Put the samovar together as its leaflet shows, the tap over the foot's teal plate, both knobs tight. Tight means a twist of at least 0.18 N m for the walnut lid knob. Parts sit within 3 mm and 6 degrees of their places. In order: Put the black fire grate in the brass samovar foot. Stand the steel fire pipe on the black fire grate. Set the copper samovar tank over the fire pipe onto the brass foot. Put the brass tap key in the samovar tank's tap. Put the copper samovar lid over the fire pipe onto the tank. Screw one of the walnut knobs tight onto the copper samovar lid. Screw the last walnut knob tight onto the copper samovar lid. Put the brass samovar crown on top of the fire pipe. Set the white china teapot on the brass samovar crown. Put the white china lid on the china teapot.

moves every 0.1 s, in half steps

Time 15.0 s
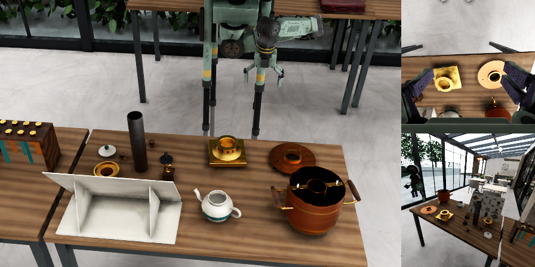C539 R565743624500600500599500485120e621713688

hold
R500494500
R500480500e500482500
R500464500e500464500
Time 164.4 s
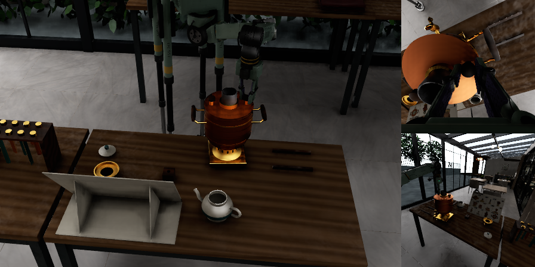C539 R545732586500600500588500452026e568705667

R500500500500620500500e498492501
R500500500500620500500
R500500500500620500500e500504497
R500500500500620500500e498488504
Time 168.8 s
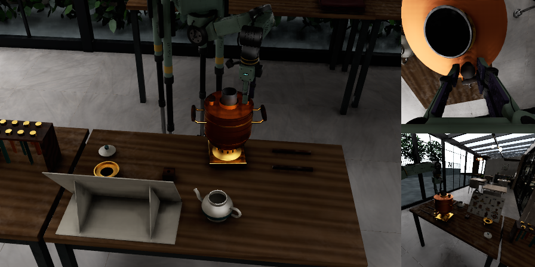C539 R545733586500600500534500594033e565694671

R500500500
R500500500500502500485
R500500500500504500500
R500500500500512500500
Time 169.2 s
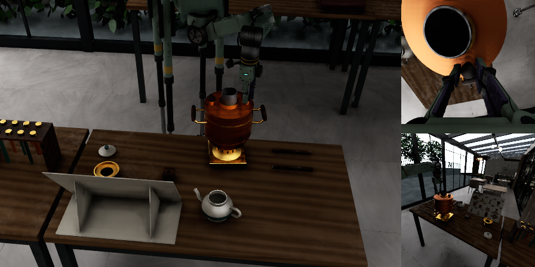C539 R545733586500600500536500593027e565694671

R500500500500540500500
R500500500500570500500
R500500500500596500500e504514495
R500500500500612500500
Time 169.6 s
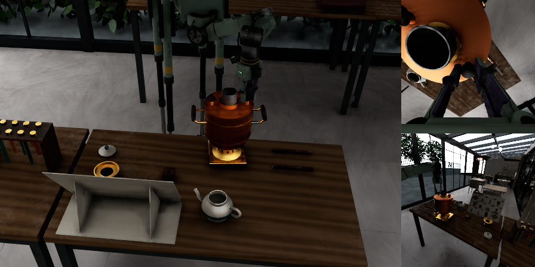C539 R545733586500600500581500559026e566697670

R500500500500618500500e505518494
R499500498500620500500
R499500498500622500500e502516493
R499500498500622500500
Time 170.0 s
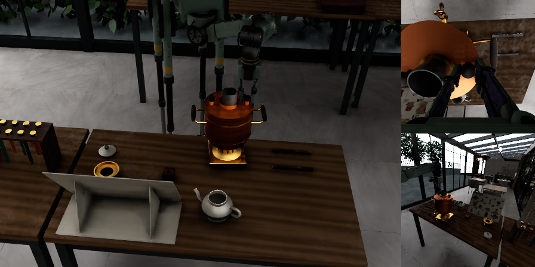C539 R545733586500600500597500475026e567701669

R498500501500620500500e504514495
R498500501500620500500
R498500501500622500500e502514493
R498500501501620502500
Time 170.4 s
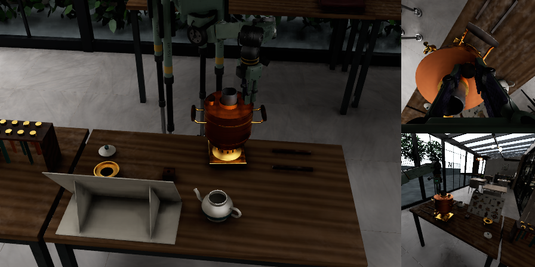C539 R545733586501600500552499414026e568704667

R497500500501622502500e499508496
R497500500501622502500e498490504
R497500502500622500500e500490503
R497500502500620500500
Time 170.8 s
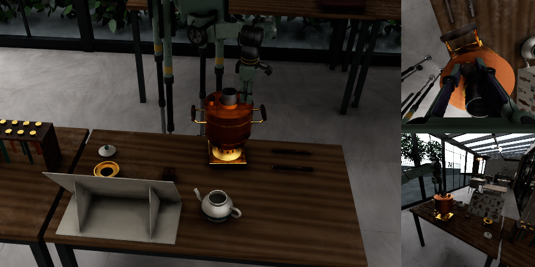C539 R545733586500600499466500406026e568704667

R498502501500622500500e501508494
R498502501503612500500e497490502
R498502501502570499500
R498500501500528500500
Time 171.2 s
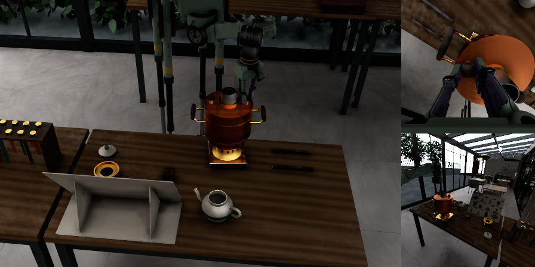C539 R545733586500600499411500454025e567704667

R501500502500508500490
Re500494503
hold
hold
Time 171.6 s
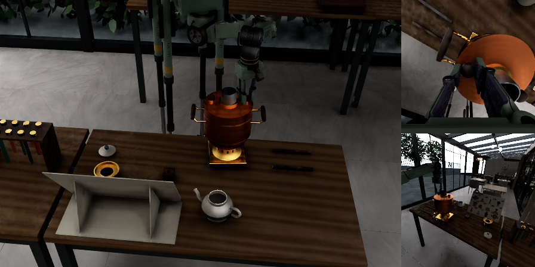C539 R545733586500600499410500456025e567704668

R500500503503528500500
R500500503502550499500
R501500502500540500500
hold
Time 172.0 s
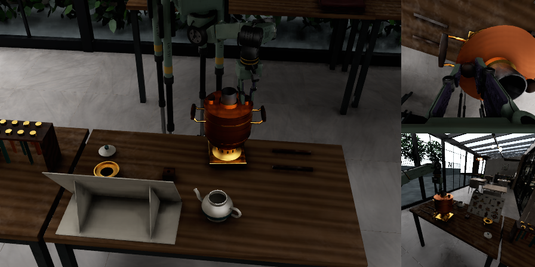C539 R545733586500600500402500478025e568705667

hold
R500500503
hold
R502500506500494500500e503490508
R503500510501486502500
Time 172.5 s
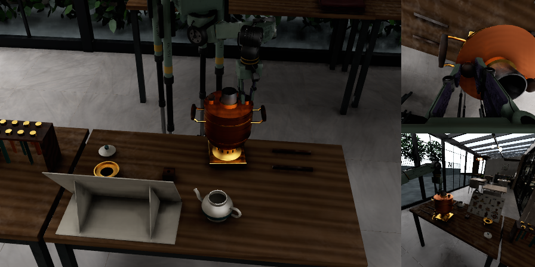C539 R545733586500600499403500476025e568704668

R504500512501480502500
R503500510501480502500
hold
R500500503500496500500
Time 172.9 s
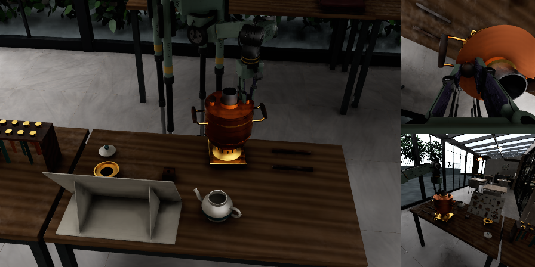C539 R546733588500600500406500466025e569704669

R500500497500502500500
R500500493500506500500
R500500493500510500500
R500500490500510500500
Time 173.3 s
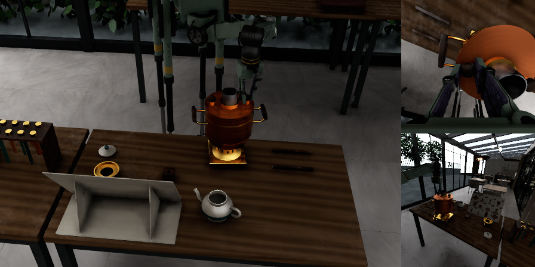C539 R546733587500600500405500470025e568704668

hold
hold
hold
R499500498499500498514
R499500498499500498508
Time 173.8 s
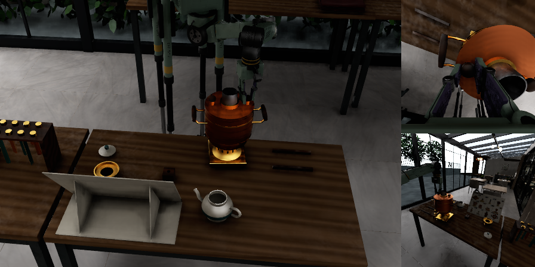C539 R546733586500600500404500472026e568704667

hold
hold
R501496502
R501488502
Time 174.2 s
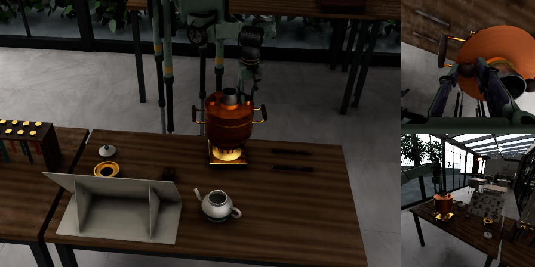C539 R546733586500600500404500472034e568704667

R500474500
R500460500
R500452500
R500450500e479470495
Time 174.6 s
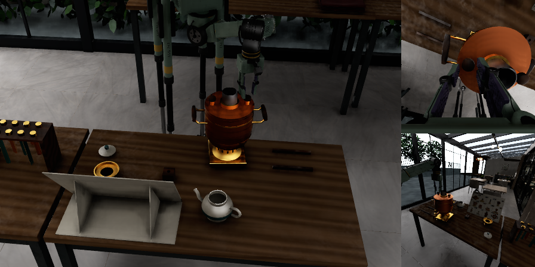C539 R546725586500600500404500472034e565701666

R500456500e480472497
R500470500e485482496
R499484498
R500494500
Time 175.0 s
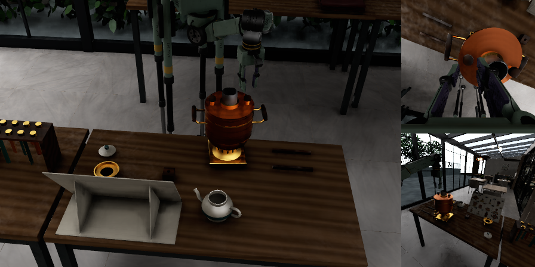C539 R546718586500600500404500472034e562697666

hold
hold
R500500500
R493498498500500500540
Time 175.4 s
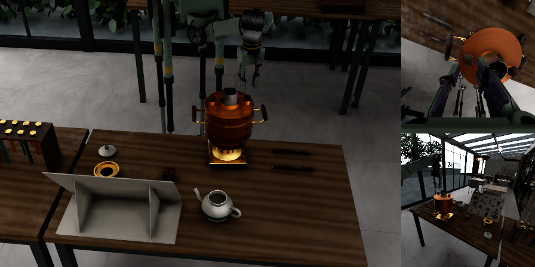C539 R546718586500600500404500472034e562697666

R482496496498500501540
R463494490497500500540
R442494485497500500540
R423492480496502498540e468488476
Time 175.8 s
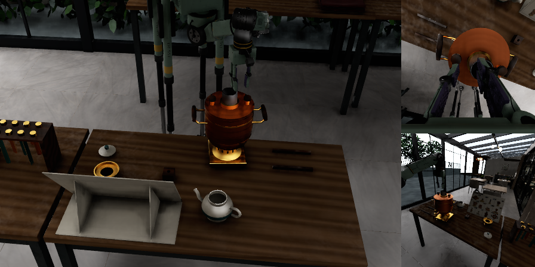C539 R538717584500600498404500472034e559696663

R408488476493502498540e458484474
R399488474493502498540e450486469
R394490474494502499540e446490467
R398498473494502499540e449494471
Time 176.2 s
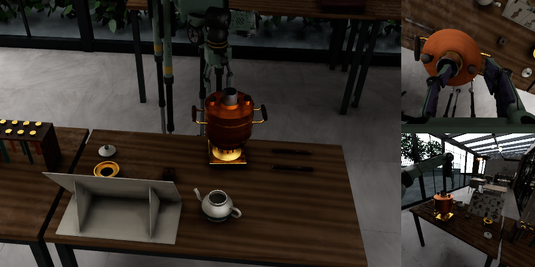C539 R515714578502600494404500473069e549693657

R401508473492504499540e453500470
R408526476492504499540e463510473
R412542478493502500536e470518472
R412554475493502500500e470522472
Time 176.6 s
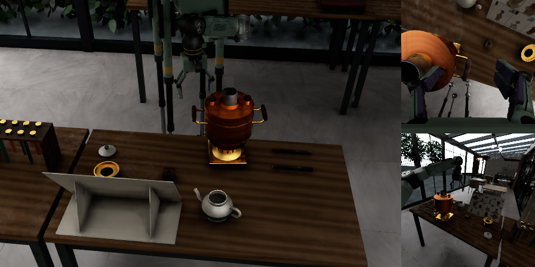C539 R497719574503599489403500475100e539695651

R413558477493502500500e470524472
R417562479493502498500e467526472
R416562480493504498500e463526473
R415564478493504500500e458526474
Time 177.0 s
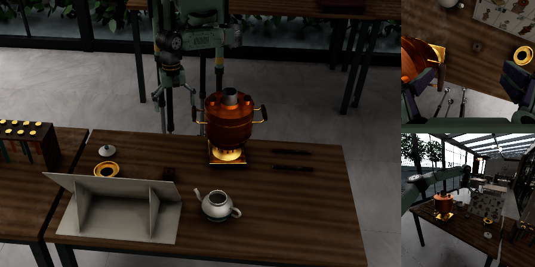C539 R476734569504599484403501477118e531700644

R416562477493502500500e457528475
R416562477492502499500e452528475
R413562477492502499500e446528477
R417562479493502500500e445530479
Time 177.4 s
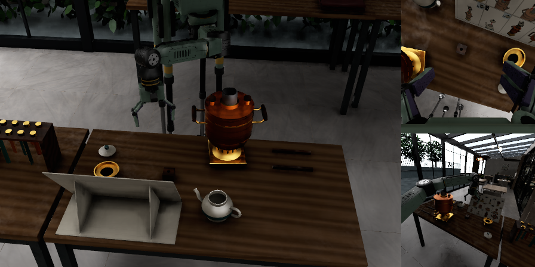C539 R460746565505598480402500478118e520706639

R417562479493502500500e441530481
R416564477492504499500
R413564477492504499500
R416562477492502499500
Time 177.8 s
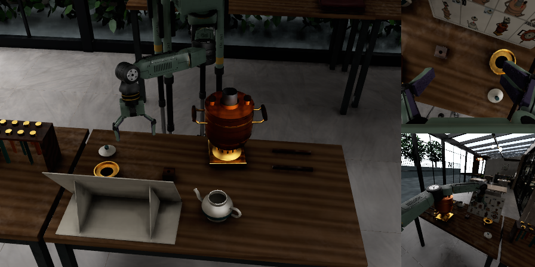C539 R442760560505597475402500480118e505714635

R417560479493502500500
R415562478493504500500e414534498
R416562477492504499500e410532506
R422558478492502499500
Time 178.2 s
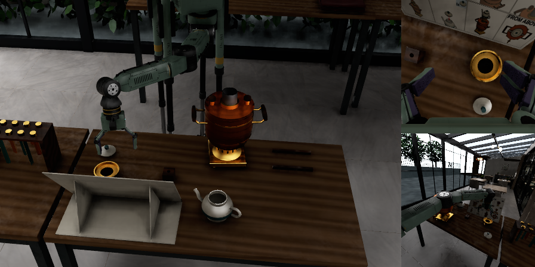C539 R422775555506595470402500483118e486721635

R431552481492502499500
R447540485
R462526488
R478514491496500501500
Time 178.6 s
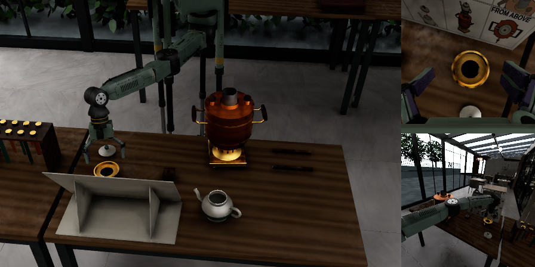C539 R411782553506594467401500483118e469728640

hold
hold
hold
R500500500
R500504500
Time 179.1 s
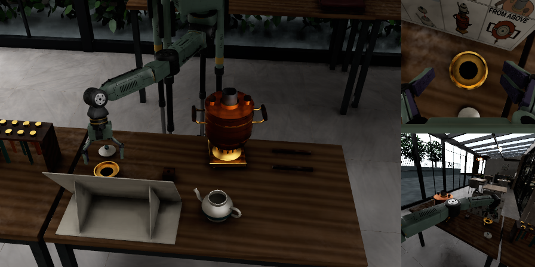C539 R411783552506594466401500483118e468729640

R500512500
R498526501
R498538501
R498546501
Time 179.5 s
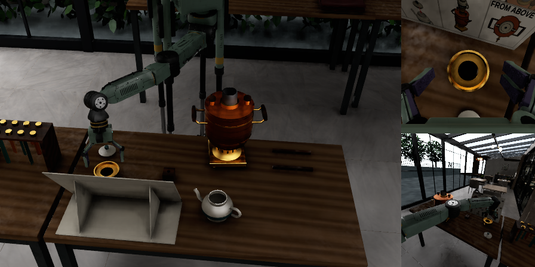C539 R411788552506594466401500483118e468731640

R498554501
R500550500
R500540500
R500526500
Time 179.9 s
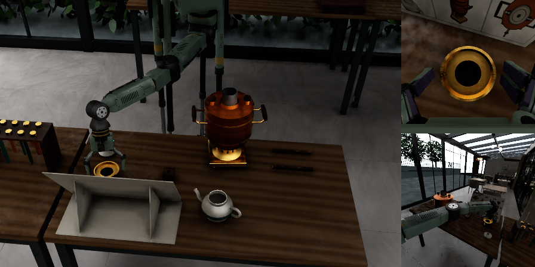C539 R411798552506594466401500483118e468736640

R500516500
R500508500
hold
hold
R500500500500500500467
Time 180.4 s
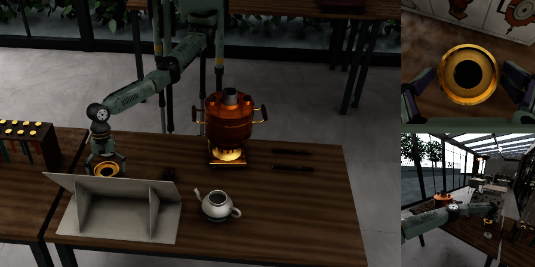C539 R411800552506594466401500483118e468738640

hold
hold
hold
hold
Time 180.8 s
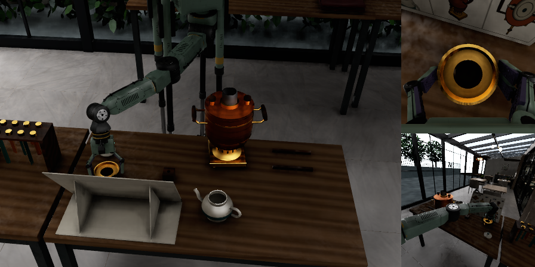C539 R411800552506594466401500483101e468738640

hold
hold
hold
hold
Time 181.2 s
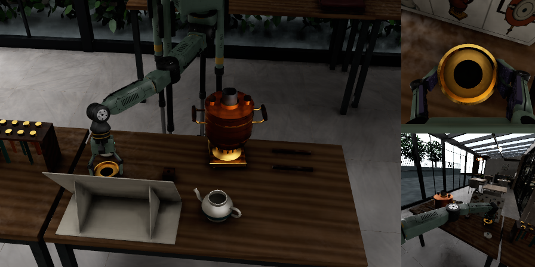C539 R411800552506594466401500483095e468738640

hold
hold
R500494500
R500486500
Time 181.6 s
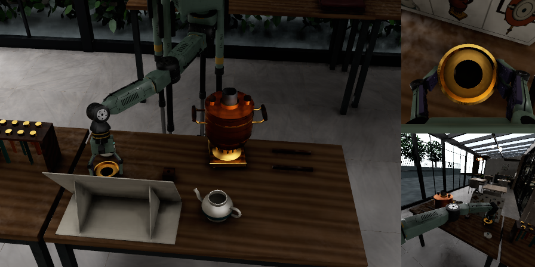C539 R411800553506594466401500483095e469738640

R500474500
R500464500
R500460500e496474501
R500460500
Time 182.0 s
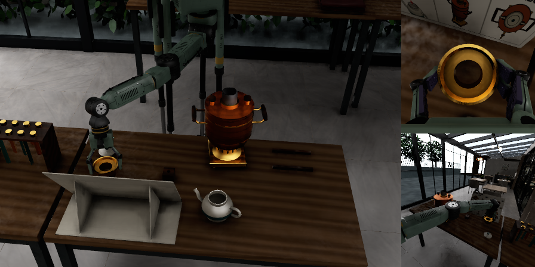C539 R411793552506594466401500483095e469734640

R501470502
R501482502
R500490500
hold
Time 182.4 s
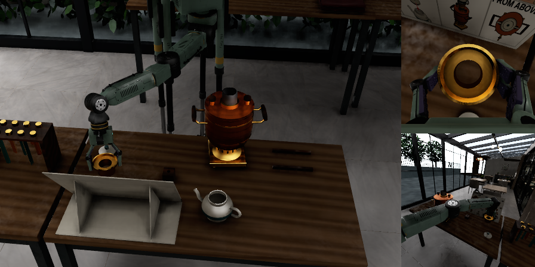C539 R411789553506594466401500483095e469731640

hold
hold
R510492503
R521482505
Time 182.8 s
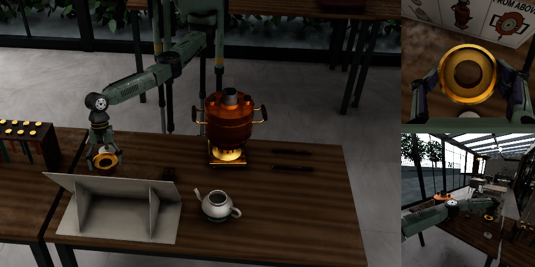C539 R411788553506594466401500483095e470731639

R537464510
R551452515
R566438519e594456483
R573430521e593448491
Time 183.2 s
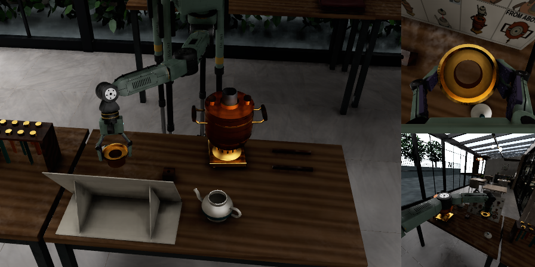C539 R423777556505594465401500483095e487724635

R577426523e590448498
R577428523e581454502
R578428522e579454509
R578426522
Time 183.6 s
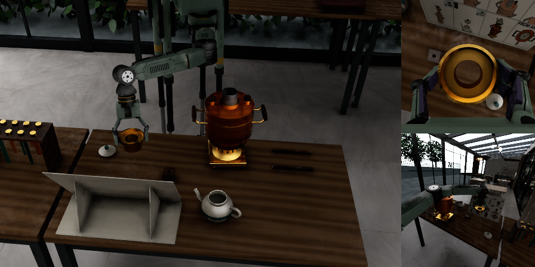C539 R440762561505594465401500483095e507714635

R577426523
R578426522
R575428522
R575426522e558460529
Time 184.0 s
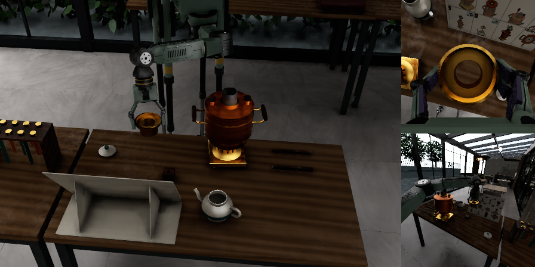C539 R456747565505594466401500483095e522706640

R577426520
R578424522e555482524
R577428523e551490522
R578428522e547482527
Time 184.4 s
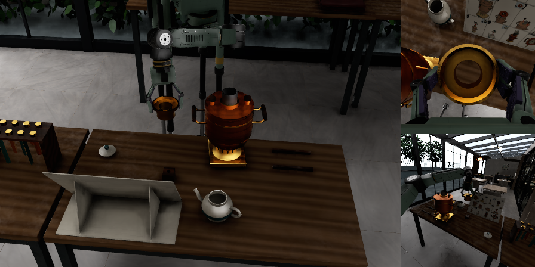C539 R470733569505594466401500483095e534701645

R575428522e544472532
R577426520e540470535
R578434522e542474536
R584442523e543480538
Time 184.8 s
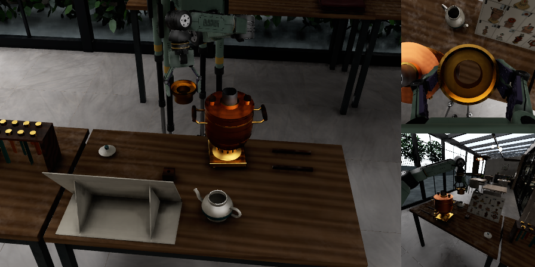C539 R489717574505594466401500483095e544696653

R588454525e550488541
R592468527e555496544
R596484529e559500546
R601494530e563510548
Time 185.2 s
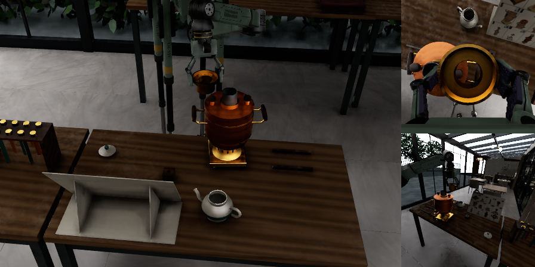C539 R509711580505594466401500483095e556694662

R597502528e559516546
R591506525e552516544
R571508520e539512536
R553512515
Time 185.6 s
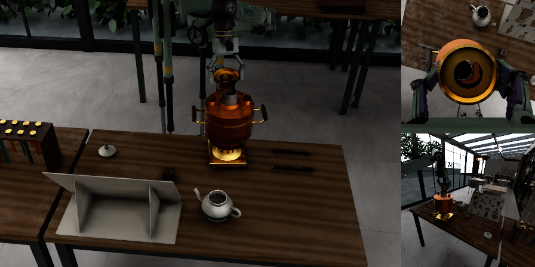C539 R525712585505594466401500483095e567698671

R529512509
R512510503
R503506500
hold
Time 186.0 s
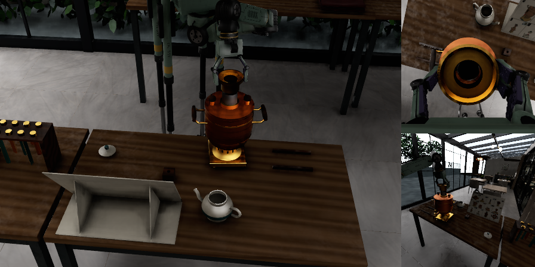C539 R529715586506594466401500483095e570700673

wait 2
R500500500
R499504498
R500508497
R500512497
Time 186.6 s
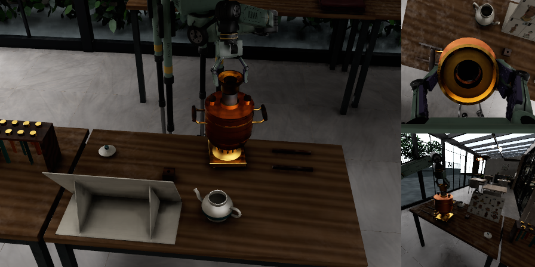C539 R529716585506594466401500483095e570700673

R499514498
R500516500
R500516500
R500516500
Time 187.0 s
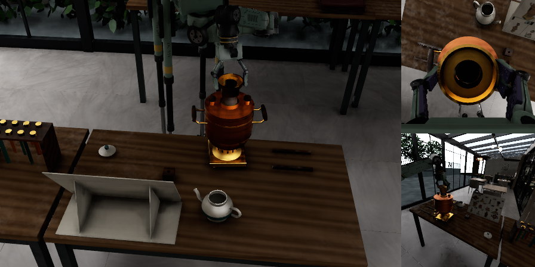C539 R529719585506594466401500483095e571702673

R500516500
R500514500
R498510501
R498506501
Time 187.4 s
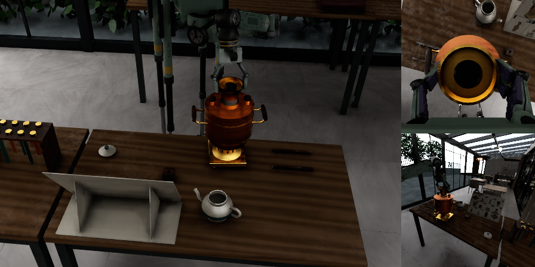C539 R529722585506594466401500483095e572704673

hold
hold
R500502500500500500521
hold
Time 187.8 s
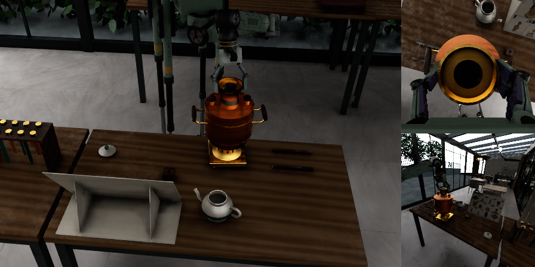C539 R529723585506594466401500483096e572704673

hold
hold
hold
hold
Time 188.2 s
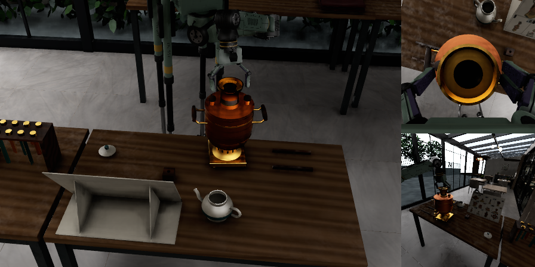C539 R529723585506594466401500483116e572704673

R500496500
R500490500
R500478500e494484502
R500466500e490476503
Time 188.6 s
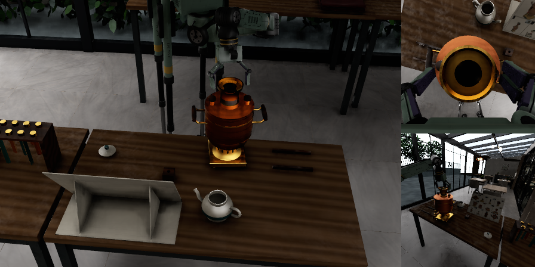C539 R529720585506594466401500483116e572703673

R500460500
R500458500
R500464500
R500474500
